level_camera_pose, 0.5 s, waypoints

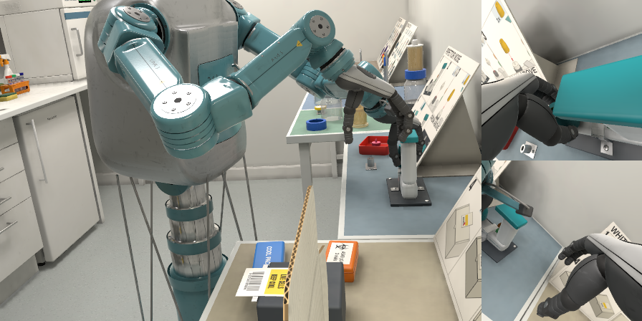R 222 259 936, 0 100 0, 99 0 -15, 80, tips 15 -1 125, 24 94 126, 7 94 126. L 341 382 1154, 0 100 0, -88 0 -48, 32, tips 15 -23 124, 24 -69 125, 6 -69 125. Base. Camera 450, -3 29 96, 99 11 0
R556565484500600500599500485080t500500500i500500500m500500500 L585596539500600500412500452032t500500500i500500500m500500500 B500500500

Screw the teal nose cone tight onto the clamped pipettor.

Rt500501500 L585596538500600500407500536015t503465487i498518495m500517494 B500501500
